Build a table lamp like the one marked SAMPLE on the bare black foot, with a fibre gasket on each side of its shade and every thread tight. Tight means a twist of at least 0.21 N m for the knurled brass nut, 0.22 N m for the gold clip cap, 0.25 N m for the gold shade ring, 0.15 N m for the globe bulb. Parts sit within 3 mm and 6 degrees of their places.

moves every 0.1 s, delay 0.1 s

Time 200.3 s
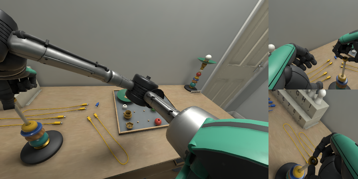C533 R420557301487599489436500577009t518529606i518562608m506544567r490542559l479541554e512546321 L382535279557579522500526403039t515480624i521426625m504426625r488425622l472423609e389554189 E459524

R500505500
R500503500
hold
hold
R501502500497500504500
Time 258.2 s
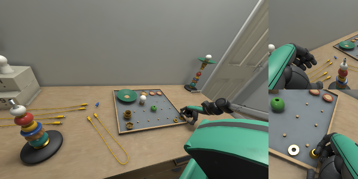C533 R597610348476595481477514596022t516521607i516573608m506543574r490540566l478540560e617525260 L382535279557579522500526403039t515480624i521426625m504426625r488425622l473423609e389554189 E459524

hold
R500501500
R500503500
R500505500
R500506500
R500499499
Ri500501501
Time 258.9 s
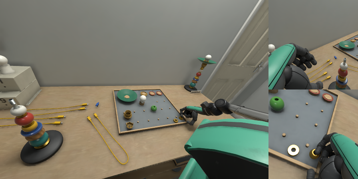C533 R597611349476595482478513597022t516521607i517572607m506543574r490540566l478540560e617526261 L382535279557579522500526403039t515480624i521426625m504426625r488425622l473423609e389554190 E459524

hold
hold
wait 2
R501500500
hold
R500501502
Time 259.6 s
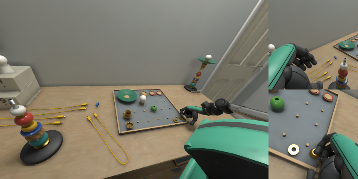C534 R597611348476595481478514596022t516521607i517573608m506543574r490540566l478540560e617526260 L382535279557579522500526403039t515480624i521426625m504426625r488425622l473423609e389554189 E459524

R498501505
R497501508
R496501510
R496501510
R497501509
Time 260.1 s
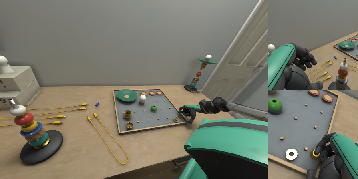C533 R596612352476595481477514596021t516521607i517572607m506543574r490540566l478540560e617526263 L382535279557579522500526403039t515480624i521426625m504426625r488425622l472423609e389554189 E459524

R497501509
R497500509i499502501
R497501509
R497501509i499502501
R497501507
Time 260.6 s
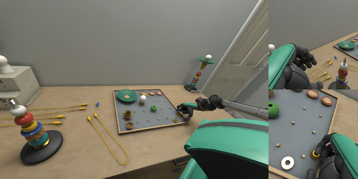C533 R594612357476595481478514596021t516521607i517571607m506543574r490540566l478540560e616527268 L382535279557579522500526403039t515480624i521426625m504426625r488425622l473423609e389554190 E459524

R498501504i499503501
R500501501
Ri499503502
hold
R501498500
R501491501500501500500
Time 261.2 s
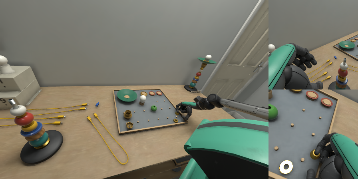C533 R594611358476595481477513597022t516521607i517572608m506543574r490540566l478540560e616527269 L382535279557579522500526403039t515480624i521426625m504426625r488425622l472423609e389554190 E459524

R500487505503501500500
R499490510507500500500i500499499
R498496513509499500500
R499500512508500500500i500498499
R499501509506500500500
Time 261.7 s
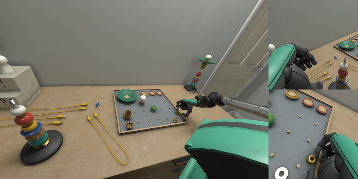C533 R593608363476597491478504597023t516521607i516574608m506543574r490540566l478540560e616528268 L382535279557579522500526403039t515480624i521426625m504426625r488425622l473423609e389554189 E459524

hold
hold
hold
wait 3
R500500499
hold
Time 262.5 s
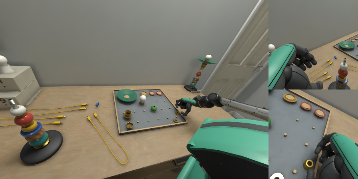C534 R593608365476597494478500597022t516521607i517572608m506543574r490540566l478540560e616529268 L382535279557579522500526403039t515480624i521426625m504426625r488425622l473423609e389554189 E459524

hold
hold
R499509501
R498518501
R498518502501500500500
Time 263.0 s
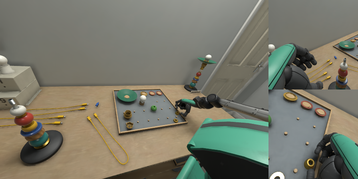C533 R593611365476597494477500597022t516521607i517572608m506543574r490540566l478540560e616530268 L382535279557579522500526403039t515480624i521426625m504426625r488425622l473423609e389554190 E459524

R500513501
R500507500
hold
hold
hold
R500501500t501505500i501495500
